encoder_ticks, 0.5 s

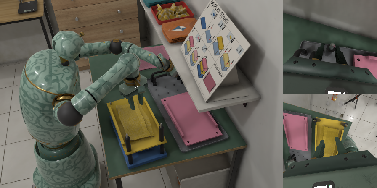R joints 12 129 36 98 -100 131 -137, 460 -375 344, 5 -8 -100, -88 -47 0, 36. L joints 106 8 -92 55 65 -69 83, 827 77 68, 73 5 -68, 6 -100 -1, 35. Torso joints 125. Base. Camera 339 -1288 1237, 12 73 -67, 97 -22 -7
2184,3511,2461,3167,907,3536,485,36,3256,2142,1002,2677,2789,1261,2994,35,125,0,0,2048

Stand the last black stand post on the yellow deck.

2183,3512,2461,3167,907,3536,486,36,3254,2143,1002,2675,2788,1263,2991,0,125,0,0,2048
